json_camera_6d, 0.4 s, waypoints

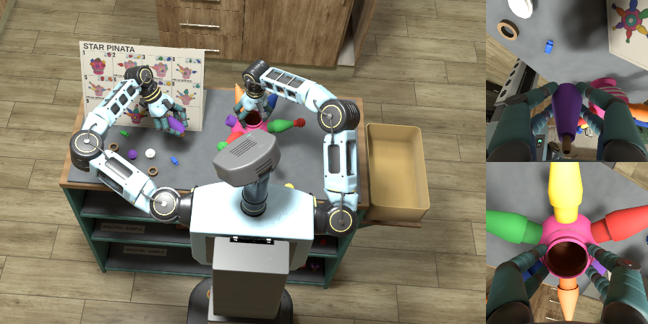R 32 -149 1894, -4 52 85, -93 28 -22, 54, tips 19 -35 131, 19 36 131, -19 35 131, -19 -35 131. L -217 -112 1881, 48 68 55, 50 -73 47, 24, tips 19 20 130, 19 -20 131, -19 -21 131, -19 21 131. Base. Camera 2566, 4 -52 -85
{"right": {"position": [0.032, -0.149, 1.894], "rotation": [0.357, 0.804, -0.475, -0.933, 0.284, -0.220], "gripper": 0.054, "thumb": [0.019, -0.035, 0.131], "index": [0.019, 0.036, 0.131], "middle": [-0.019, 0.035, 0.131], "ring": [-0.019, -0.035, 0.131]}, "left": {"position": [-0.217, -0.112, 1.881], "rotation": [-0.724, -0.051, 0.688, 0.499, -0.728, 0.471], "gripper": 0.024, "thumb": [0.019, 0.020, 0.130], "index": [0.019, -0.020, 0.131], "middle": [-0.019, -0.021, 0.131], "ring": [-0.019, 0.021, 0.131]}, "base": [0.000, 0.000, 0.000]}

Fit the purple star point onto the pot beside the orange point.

{"right": {"position": [0.032, -0.143, 1.901], "rotation": [0.360, 0.802, -0.476, -0.932, 0.287, -0.221], "gripper": 0.039, "thumb": [0.019, -0.023, 0.129], "index": [0.019, 0.016, 0.127], "middle": [-0.019, 0.015, 0.127], "ring": [-0.019, -0.015, 0.127]}, "left": {"position": [-0.176, -0.153, 1.884], "rotation": [-0.623, 0.237, 0.745, 0.302, -0.806, 0.509], "gripper": 0.009, "thumb": [0.018, 0.009, 0.126], "index": [0.019, -0.001, 0.124], "middle": [-0.019, -0.002, 0.123], "ring": [-0.019, 0.001, 0.123]}, "base": [0.000, 0.000, 0.000]}
